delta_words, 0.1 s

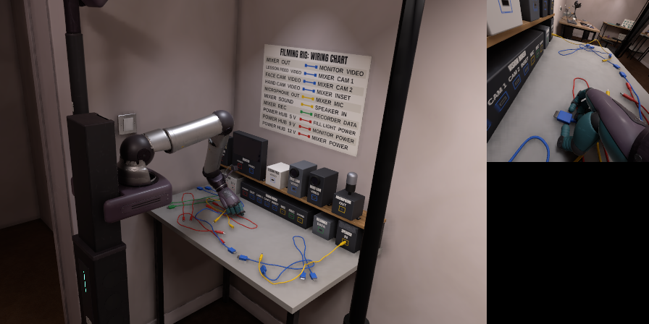R 23 858 1669, 36 91 19, 46 0 -89, 15, tips 17 25 107, 17 68 108, 6 43 74, -9 40 66, -21 39 59. Base. Camera 858, 2 34 94, 100 -5 0

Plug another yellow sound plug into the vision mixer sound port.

R right 1 up 10 near 3 ccw 1 open 1t500499500i501501500m500500500r500500500l500500500 B500500500
